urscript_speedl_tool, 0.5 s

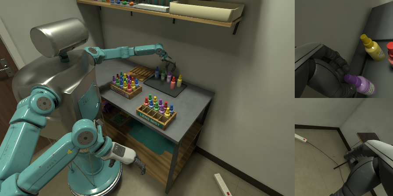R -71 551 285, 0 100 0, 99 0 -14, 96, tips 15 -12 123, 21 106 124, 4 106 125. L 200 634 1177, 0 100 0, -96 0 -27, 26, tips 15 -26 124, 24 -68 125, 6 -67 125. Base. Camera 752, 1 62 78, 100 -1 0

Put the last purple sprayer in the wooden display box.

speedl(in_tool([0.000, 0.000, 0.000, 0.00, 0.00, 0.00]), a=5) # right
rq_move(0) # right
set_thumb([0.000, 0.000, 0.000]) # right
set_index([0.000, 0.000, 0.000]) # right
set_middle([0.000, 0.000, 0.000]) # right
speedl(in_tool([0.001, 0.001, 0.048, 0.00, 0.00, 0.00]), a=5) # left
rq_move(185) # left
set_thumb([0.000, 0.000, 0.000]) # left
set_index([0.000, 0.000, 0.000]) # left
set_middle([0.000, 0.000, 0.000]) # left
set_base([0.000, 0.000, 0.000])
